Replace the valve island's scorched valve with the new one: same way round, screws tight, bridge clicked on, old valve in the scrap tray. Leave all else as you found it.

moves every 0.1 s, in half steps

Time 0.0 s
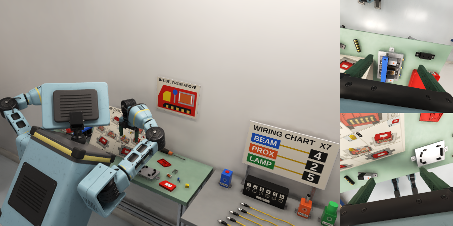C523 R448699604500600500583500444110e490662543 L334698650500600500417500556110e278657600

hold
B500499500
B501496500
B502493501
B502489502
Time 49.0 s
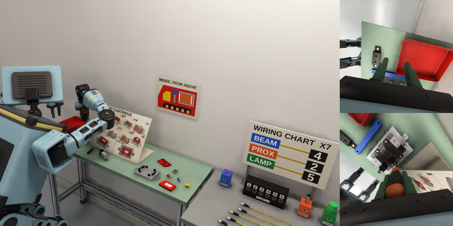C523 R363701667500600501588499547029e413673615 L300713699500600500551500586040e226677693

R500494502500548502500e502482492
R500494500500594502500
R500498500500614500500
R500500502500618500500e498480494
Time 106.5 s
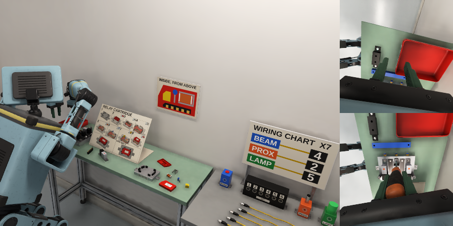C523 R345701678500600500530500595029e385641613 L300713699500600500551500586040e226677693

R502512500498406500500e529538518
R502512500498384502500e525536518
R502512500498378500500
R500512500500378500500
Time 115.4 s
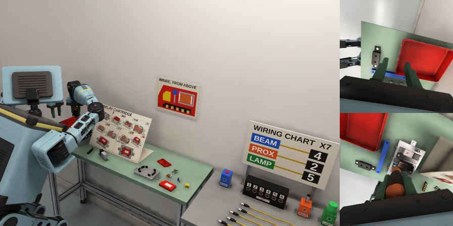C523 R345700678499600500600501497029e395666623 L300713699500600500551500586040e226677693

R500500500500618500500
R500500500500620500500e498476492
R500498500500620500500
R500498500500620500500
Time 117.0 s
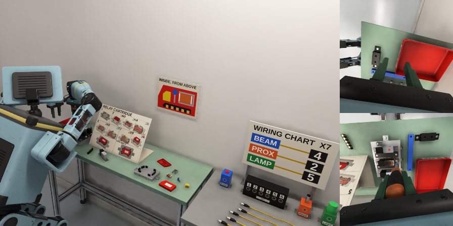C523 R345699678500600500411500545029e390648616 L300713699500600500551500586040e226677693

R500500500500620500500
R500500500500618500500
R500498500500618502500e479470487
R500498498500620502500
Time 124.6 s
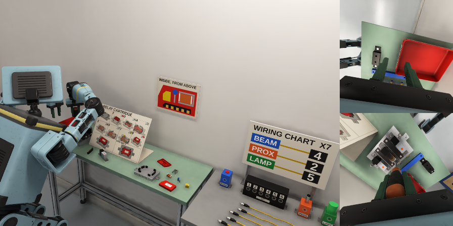C523 R345700678500600501419501441029e394658620 L300713699500600500551500586040e226677693

R504514502498378500500
R502514500500378498500
R502514500500378498500
R502514502500378500500e504522508
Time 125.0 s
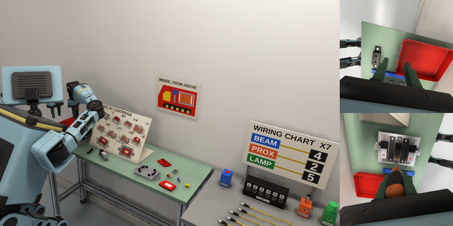C523 R345700678500600501495501400029e395662622 L300713699500600500551500586040e226677693

R502514502498378500500e504518504
R502514502500378498500
R502514502500376498500
R502514502500378500500
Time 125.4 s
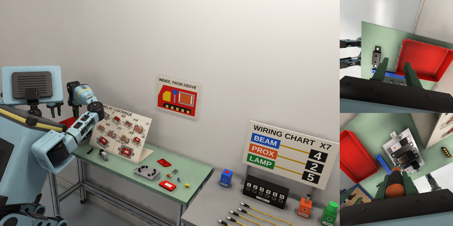C523 R345700678499600501575501434029e395665623 L300713699500600500551500586040e226677693

R502514502500378500500
R502514502500378500500
R502514502500378500500
R502514502500414500500
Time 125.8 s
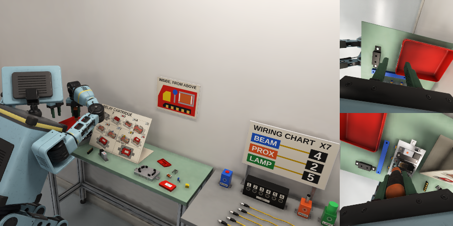C523 R345700678499600500599501516029e395669624 L300713699500600500551500586040e226677693

R500514502500460500500
hold
hold
R500496500500506500500e502482492
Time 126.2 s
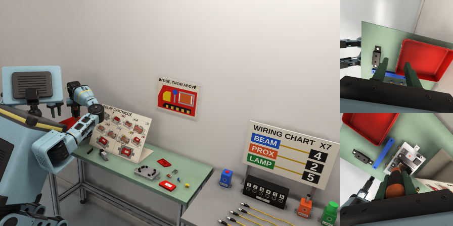C523 R345700678499600500594500533029e395669625 L300713699500600500551500586040e226677693

R500474498500510500500e499462486 L504502500
R502438496500508500500e489438479 L517502491
R509414490502506500500e487430475 L537504480
R534426466506512500500e530450460 L564506468
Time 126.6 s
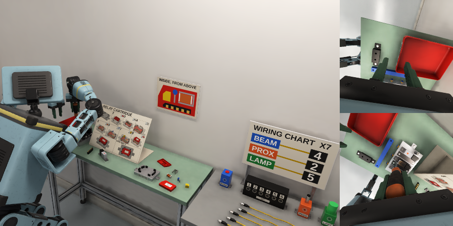C523 R345689677500600501596500527029e393657621 L304713697500600500551500586040e229677694

R564456440508522502500e580476443 L587510457
R583482423510528505500e605492426 L603510450
R585496415512528505500e605502418 L607510446
R583502413512528505500e602512410 L605512446
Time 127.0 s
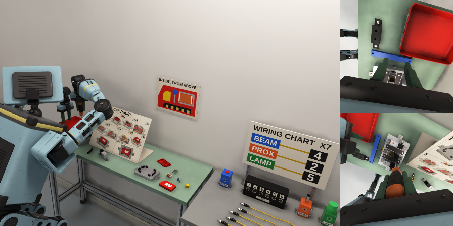C523 R361684662498600509600501508029e413655606 L325716687500600500551500586040e250675697

R583500413510530505500e592512401 L605512446
R585502415510530505500e582518397 L601512448
R585502415510530507500e573522390 L591510453
R585502413510528507500e565528384 L568508466
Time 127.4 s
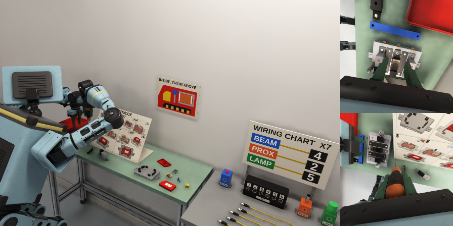C523 R379684643497598518599505486029e431658583 L347718676499600500551500586040e272673695

R585500413510528507500e555534379 L543504479
R583502415510528507500e544536374 L521502491
R581502417510528509500
R579500421510528509500
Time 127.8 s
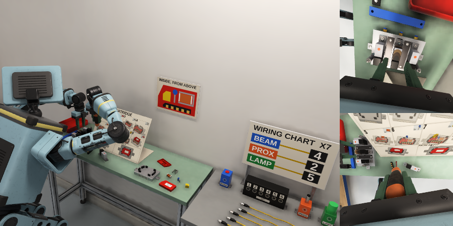C523 R397684625496596527593513467029e441666556 L353719673500600500551500586040e278673693

R572502428510524509500
R553502447506518506500
R534500464504512504500 L500500500
R515498485
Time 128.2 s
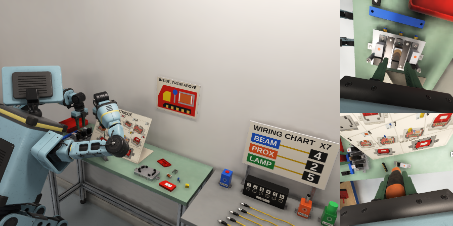C523 R409685612495594533587520455029e442674538 L353719673500600500551500586040e278673693

R504500496
hold
hold
L498516500502500500500
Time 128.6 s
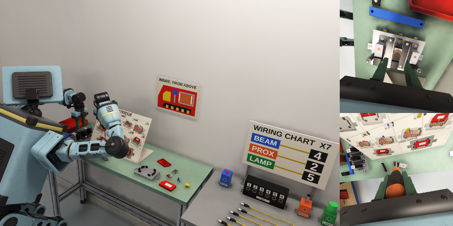C523 R409685612496594533587520454029e442675538 L353719673500600501551499586040e278673693

L498534500502498500500
L498548500
L500550502
L500544500
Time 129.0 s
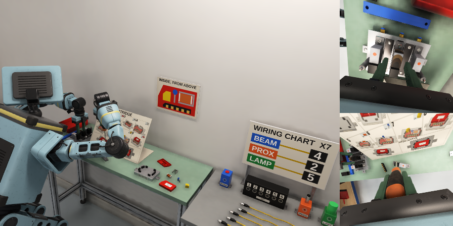C523 R409685612496594533587520454029e442675538 L352729674500600501550499587040e278678694

L500534500
L500520500
hold
hold
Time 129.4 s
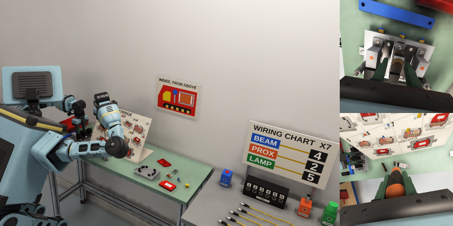C523 R409685612496594533587520454029e442675538 L352732674500600501550499587040e278681694

L500500500500500502460
hold
hold
hold
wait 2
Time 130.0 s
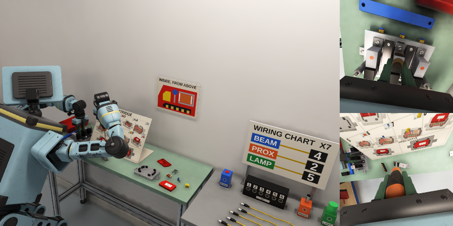C523 R409685612496594533587520454029e442675538 L352732674499600501550499587021e279681694

L500488500
L500472500
L500454500e496470496
L496440504e492464496
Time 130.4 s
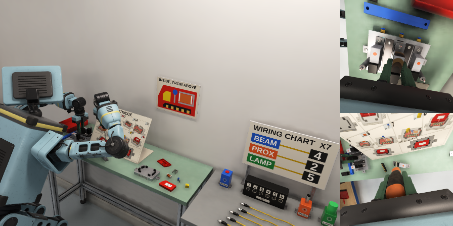C523 R409685612496594533587520454029e442675538 L352725674499600501550499587021e278678694

L479434523e476468501
L457440548e447476509
L434464572e425492516
L421490583e413506517
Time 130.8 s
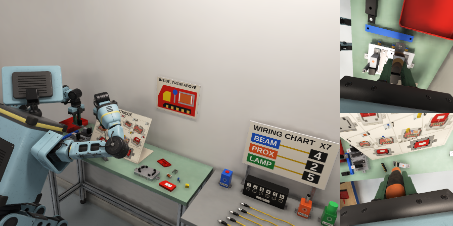C523 R409685612496594533587520454029e442675537 L341715685500600501550499587021e269673695

L417504589500500500500e409516515
L417502589e413516509
L417502587500500500500e420512503
L421504583e432514500
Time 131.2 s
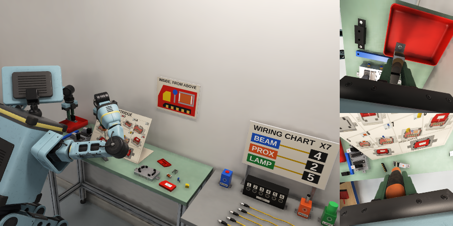C523 R409685612496594533587520454029e442675537 L324716704500600501550500587021e250676697

L434514570500500500500e446516499
L451526551e458514498
L476532527
L494532508
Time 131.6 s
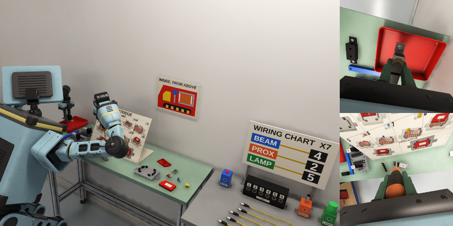C523 R409685612496594533587520454029e442675537 L315723714500600500550500587021e240680697

L500522500
hold
hold
hold
L500516502
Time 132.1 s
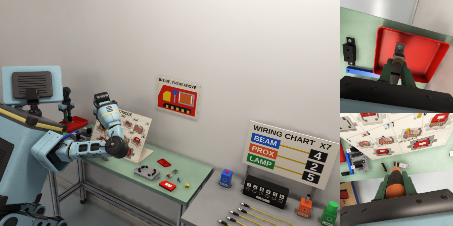C523 R409685612496594533587520454029e442675537 L315724714500600500550500587021e240681697

L500536504
L498552504498500500500
L498558502
L500548500
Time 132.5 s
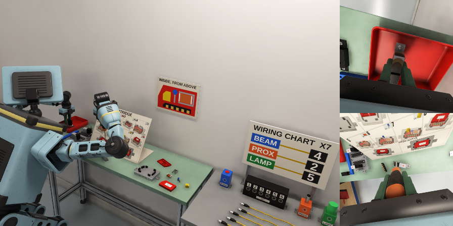C523 R409685612496594533587520454029e442675537 L315734714500600499550500587021e240686698

L500532500
L500514500
hold
hold
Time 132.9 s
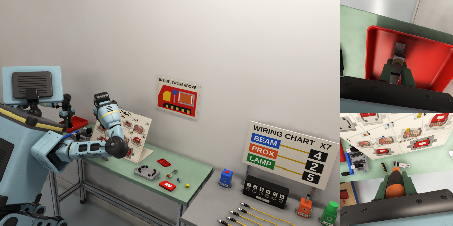C523 R409685612496594533587520454029e442675537 L315738714500600500550500587021e240688698

L500506500500500500519
hold
hold
hold
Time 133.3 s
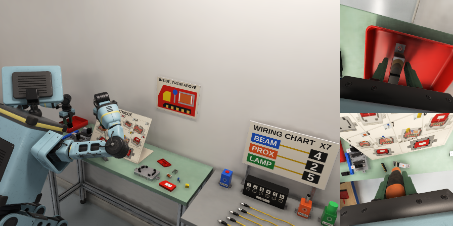C523 R409685612496594533587520454029e442675537 L315739715500600500550500587040e240688698

L500494498
L500478500
L500456500e500472498
L502426496498498500500
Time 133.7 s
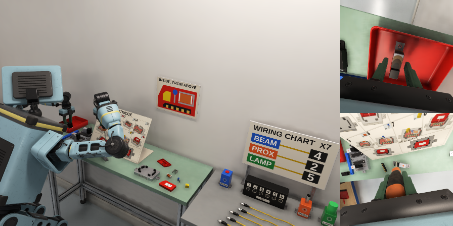C523 R409684612496594533587520454029e442675537 L315732714500600500550500587040e240685698

L509406488500488500500
L528416464500462500500
L548440437500438500500e540454496
L561466419498424502500e547444493
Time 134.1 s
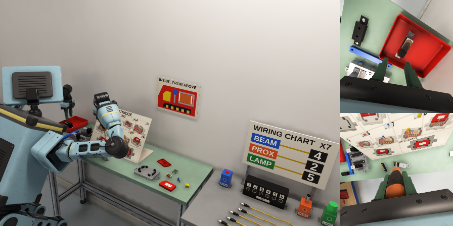C523 R409685612495594533587520454029e442675538 L322716704500600500519500598040e245676697

L561486413498416502500e553456493
L563494412500414500500e558468493
L561500413500414500500e563474492
L563496414500414500500e567468486
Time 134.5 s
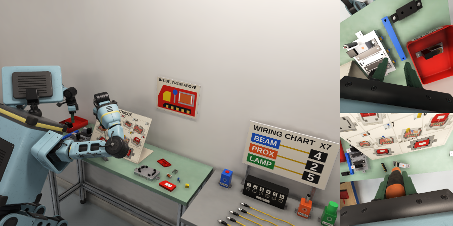C523 R409685612496594533587520454029e442675538 L336715685500600501456499590040e258668695

L563498414498414500500e571470482
L561498415498416500500e573484482
L561496415500418500500e576482476
L561496417500418500500e574474468
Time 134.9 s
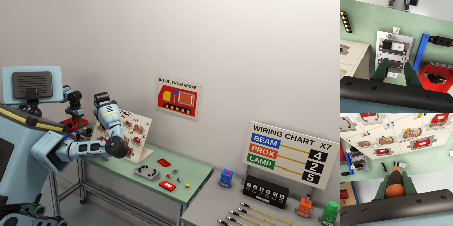C523 R409685612496594533587520454029e442675538 L349714667499600501412499548040e274662691

L563496414500414500500e574468460
L563496412500414500500e577468452
L563496414500414500500e575468446
L561498417500418498500e569472444
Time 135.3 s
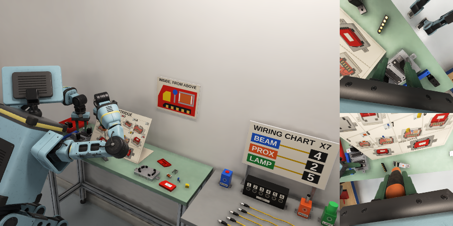C523 R409685612496594533587520454029e442675538 L363714648499600501401499485040e291655680

L557498421500422498500e564476442
L544498438500438500500e549482451
L531498458500458500500e530488466
L515498481498478498500e515494483
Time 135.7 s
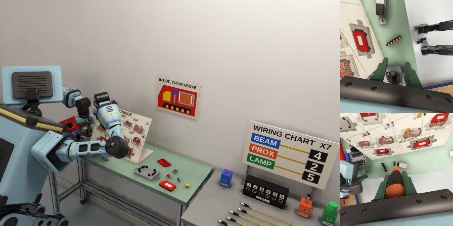C523 R409685612496594533587520454029e442675538 L371713636499600501415500447040e302651670

hold
L500500500500500500500
hold
hold
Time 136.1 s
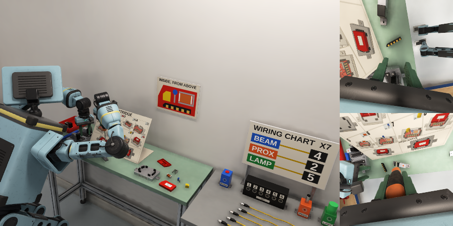C523 R409685612496594533587520454029e442675538 L371713636499600500416500446040e303651669

B500497500
B500492500
B500485501
B500479501
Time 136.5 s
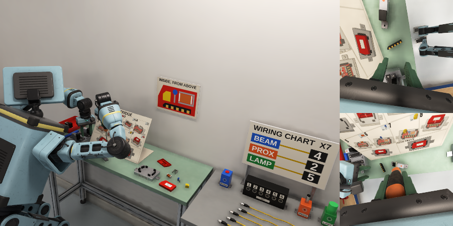C523 R413684610496594533587520455029e445675536 L375713634499600500416500446040e305651667

R504500498 B500474501
B500470501
B501467501
B501466501
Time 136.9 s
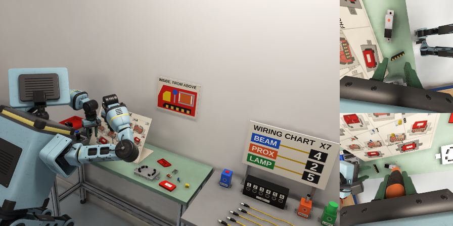C523 R426684603495594533587520455029e460675529 L388713627499600500416500446040e319651659

B500465501
B500466502
B500468502
B500471501
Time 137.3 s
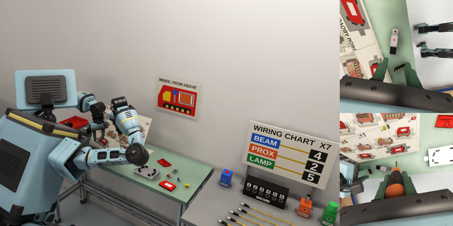C523 R437685597495594533587520455029e469675524 L399713620499600500416500446040e328651654

B500476501
B501481501
B501487500
B500493500
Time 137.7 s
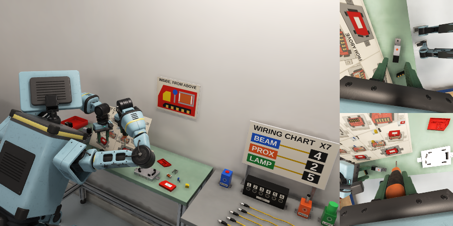C523 R444685593495594533587520455029e477675520 L406713617499600500416500446040e336651650

hold
hold
hold
hold
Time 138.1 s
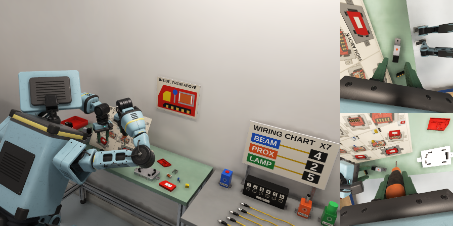C523 R443684594495594533587520455029e477675519 L405713617499600500416500446040e336651649

hold
hold
hold
L498514500
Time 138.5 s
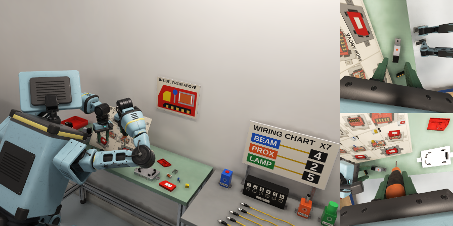C523 R443684593495594533587520455029e477675519 L405714617499600500416500446040e336651649

L498528500
L498544502
L498552502
L498546502500502500500
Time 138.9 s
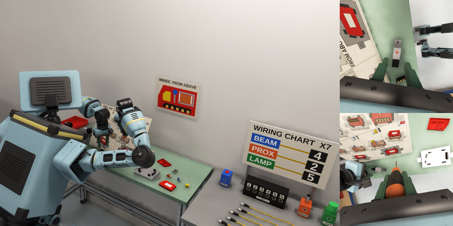C523 R443685593495594533587520455029e477675519 L405723617499600500416499446040e337655651

L500530500
L500516500
hold
hold
hold
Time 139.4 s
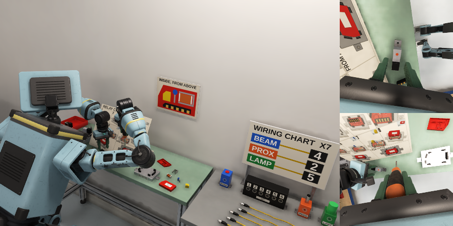C523 R443685593495594533587520455029e477675519 L405726617499600500416500446040e338657652

L498516500
L498532502498500500500
L498544502e504514504
L498548502
